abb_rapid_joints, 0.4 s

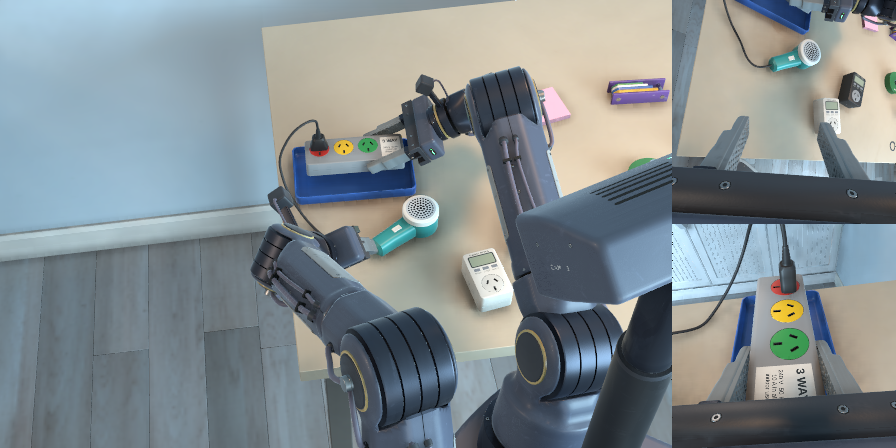R joints 42 54 -30 67 80 78 47, 519 -544 55, 74 48 -47, 55 -84 0, 58. L joints -64 47 -31 91 56 46 138, 395 -225 213, -1 -64 -77, -71 -54 45, 65. Torso joints 538. Camera -32 503 1373, 32 -53 -79, -88 -48 -4
T_ROB_R: MoveAbsJ [41.5,53.6,-30.1,67.0,80.3,77.9,47.3], vmax, fine, tool0;
T_ROB_R: g_MoveTo 57.9;
T_ROB_L: MoveAbsJ [-63.6,47.2,-31.1,90.7,55.5,46.3,138.5], vmax, fine, tool0;
T_ROB_L: g_MoveTo 65.3;
Set_torso [538.0];

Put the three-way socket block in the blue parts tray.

T_ROB_R: MoveAbsJ [42.2,55.1,-29.4,66.8,80.8,77.4,45.9], vmax, fine, tool0;
T_ROB_R: g_MoveTo 47.9;
